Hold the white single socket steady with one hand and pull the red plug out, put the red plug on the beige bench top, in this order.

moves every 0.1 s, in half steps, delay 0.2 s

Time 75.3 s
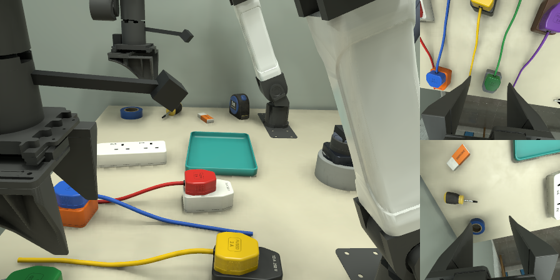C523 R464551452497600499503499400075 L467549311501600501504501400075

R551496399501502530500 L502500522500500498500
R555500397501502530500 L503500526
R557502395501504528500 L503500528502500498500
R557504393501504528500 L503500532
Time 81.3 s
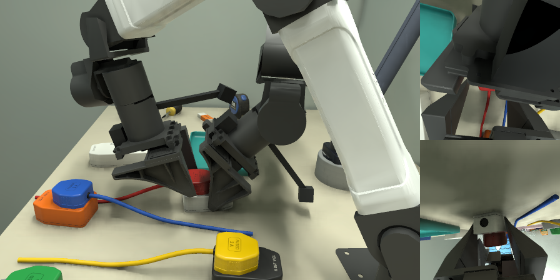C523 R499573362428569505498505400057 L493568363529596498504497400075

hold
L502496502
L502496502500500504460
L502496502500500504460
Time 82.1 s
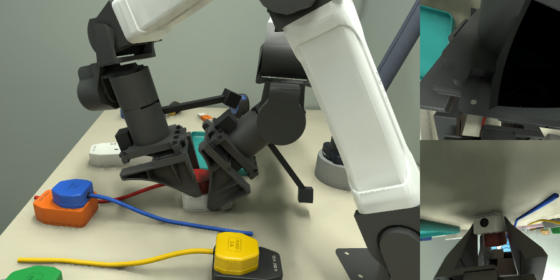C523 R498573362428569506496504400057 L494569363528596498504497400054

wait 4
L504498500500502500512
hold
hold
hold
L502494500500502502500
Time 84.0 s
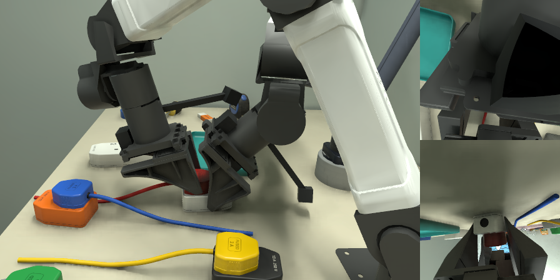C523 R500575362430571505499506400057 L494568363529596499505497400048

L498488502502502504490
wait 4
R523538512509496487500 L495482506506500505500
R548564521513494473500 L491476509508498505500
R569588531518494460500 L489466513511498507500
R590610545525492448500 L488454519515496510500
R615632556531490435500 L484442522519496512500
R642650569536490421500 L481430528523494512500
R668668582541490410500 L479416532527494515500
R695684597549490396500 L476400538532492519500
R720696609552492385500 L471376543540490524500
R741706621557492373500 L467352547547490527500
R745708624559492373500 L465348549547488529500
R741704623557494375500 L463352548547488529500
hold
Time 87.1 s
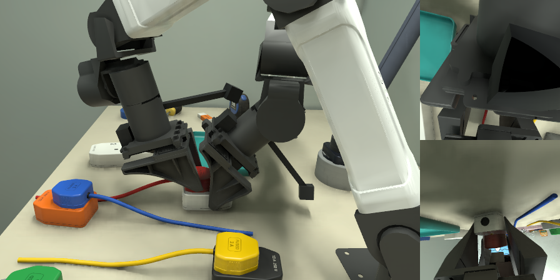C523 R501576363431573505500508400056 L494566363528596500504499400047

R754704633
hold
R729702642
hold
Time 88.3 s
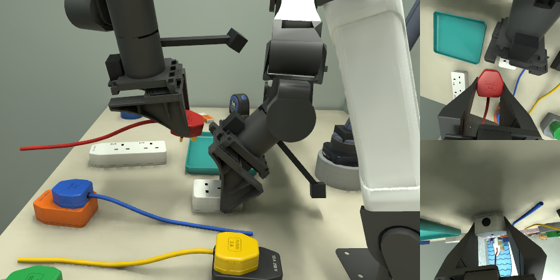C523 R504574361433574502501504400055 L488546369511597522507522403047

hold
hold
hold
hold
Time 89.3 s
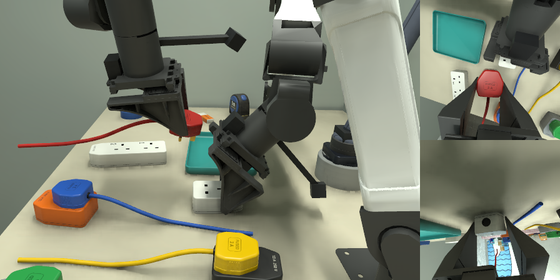C523 R504574362433574503501505400075 L487546369512597521507520402047

R518522498501498488500 L475506505490500497500
R520504498495498485500 L471516509488500497500
R526480499490498483500 L469526511486498497500
R536446506484498482500 L469542513484498496500
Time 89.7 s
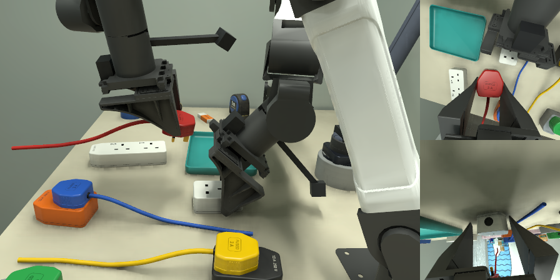C523 R504574362434575503501505400075 L484547370513598516507515401047

R534412520479500486500 L471554511482500496500
R531402549481500490500 L479562510483500492500
R526416577485500492500 L487566507483500490500
R521448591 L494570503483500488500
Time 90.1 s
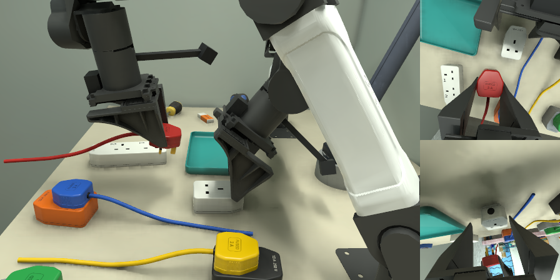C523 R509564364440580496501496400075 L479555372515599507508506400047

R516476582 L498572502485500490500
R508492557 L500566502489500493500
L500554504492500497500
L502542500
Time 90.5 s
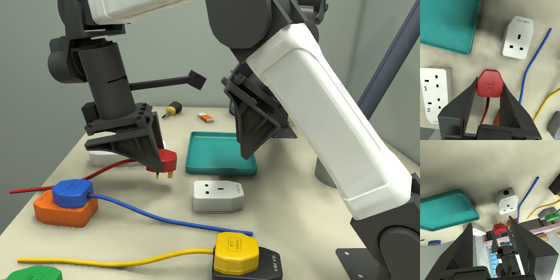C523 R511557377441581493501492400075 L478566372521598499508498400047

L504532498494500495500
hold
hold
L504518498496500498510
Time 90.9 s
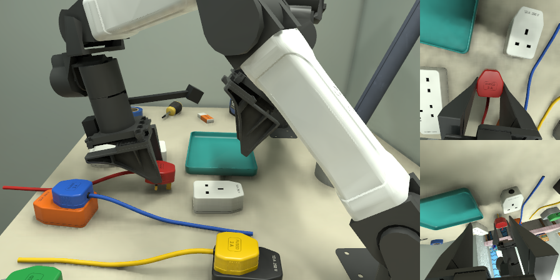C523 R511557378441581493501492400075 L478570372521598498508496400047

L504518498496500498509
hold
hold
L504516500496500496518
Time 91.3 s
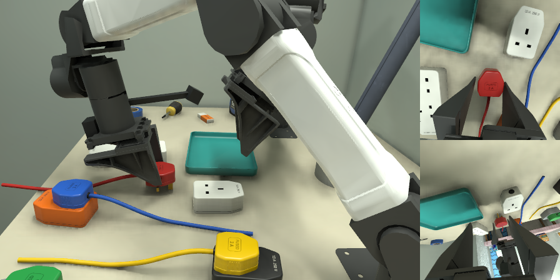C523 R511557378441581493501492400075 L478570372521598498508496400056

L504516504
L503512508
L500506516
L496500520
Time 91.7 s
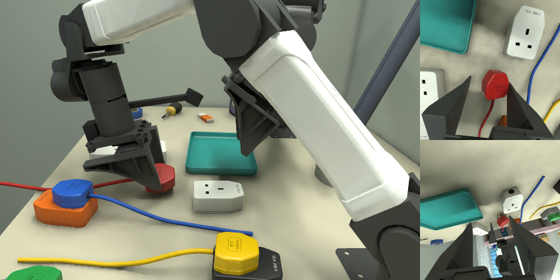C523 R511557378441581493501492400075 L478572372523597497508495400074

L496488516500500502500
L497470510502500504500
L498446500507500511500
L496418496512500519500
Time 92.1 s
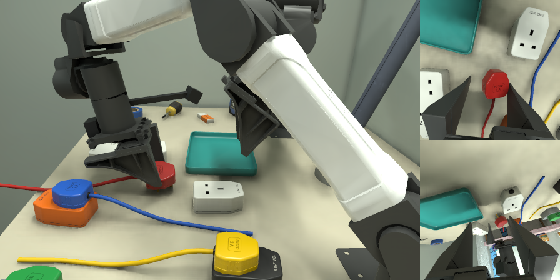C523 R511557378441581493501492400075 L478570375521598497508495400074

L499392492519500530500
L499386488521500534500
L499406486519500530500
L499436488514500524500
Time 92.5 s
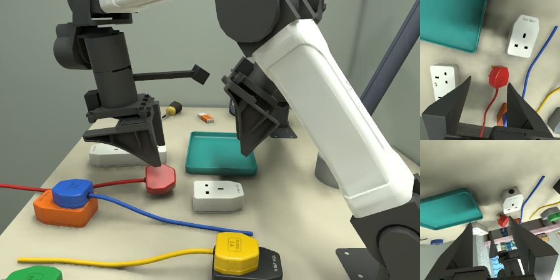C523 R511557378441581493501492400075 L477556374508599506508505400074

L499466490
hold
hold
hold
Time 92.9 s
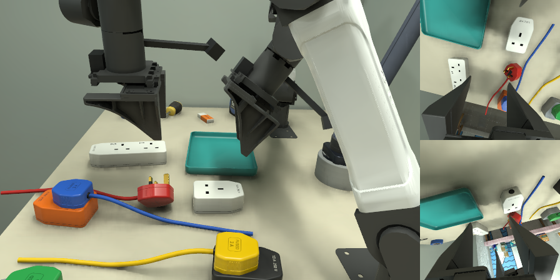C523 R511557378441581493501492400075 L477548373500599512507512401074

hold
hold
hold
hold
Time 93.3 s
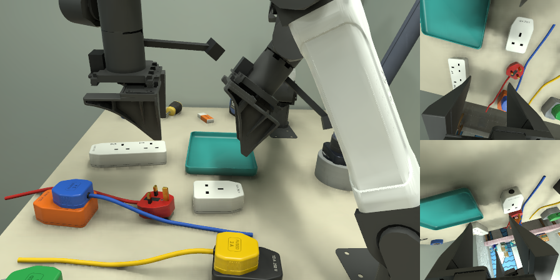C523 R511557378441581493501492400075 L477548373500599512507512401074

hold
hold
hold
hold
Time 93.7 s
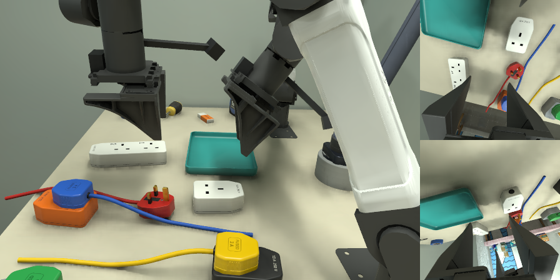C523 R511557378441581493501492400075 L477548373500599512507512401074

hold
hold
hold
hold
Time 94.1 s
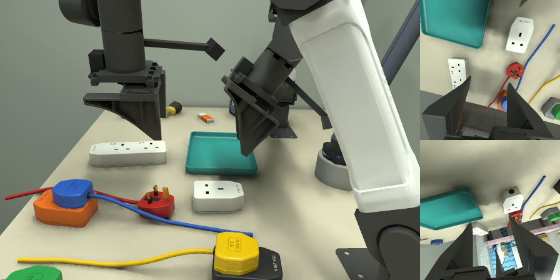C523 R511557378441581493501492400075 L477548373500599512507512401074

done
